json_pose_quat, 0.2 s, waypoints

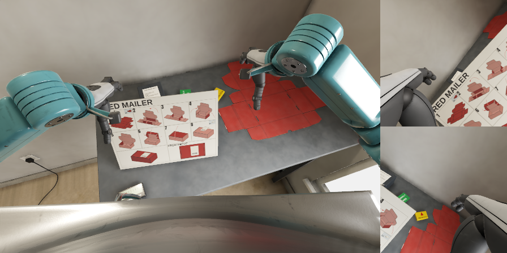R 425 -178 1232, 0 0 -100, 100 0 0, 96, tips 15 -36 106, 21 130 107, 4 131 108. L 364 189 1199, 0 0 -100, -100 0 0, 96, tips 15 36 106, 21 -130 107, 4 -130 108. Base. Camera 82 -3 1607, 50 -2 -86, -4 -100 0
{"right": {"position": [0.425, -0.178, 1.232], "rotation": [0.000, 0.707, 0.707, 0.000], "gripper": 0.096, "thumb": [0.015, -0.036, 0.106], "index": [0.021, 0.130, 0.107], "middle": [0.004, 0.131, 0.108]}, "left": {"position": [0.364, 0.189, 1.199], "rotation": [0.000, -0.707, 0.707, 0.000], "gripper": 0.096, "thumb": [0.015, 0.036, 0.106], "index": [0.021, -0.130, 0.107], "middle": [0.004, -0.130, 0.108]}, "base": [0.000, 0.000, 0.000]}

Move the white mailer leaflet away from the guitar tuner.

{"right": {"position": [0.443, -0.222, 1.221], "thumb": [0.015, -0.033, 0.109], "index": [0.021, 0.127, 0.109], "middle": [0.004, 0.128, 0.110]}, "left": {"position": [0.407, 0.192, 1.205], "rotation": [-0.006, -0.652, 0.758, 0.025], "thumb": [0.015, 0.034, 0.109], "index": [0.021, -0.126, 0.110], "middle": [0.004, -0.127, 0.110]}}
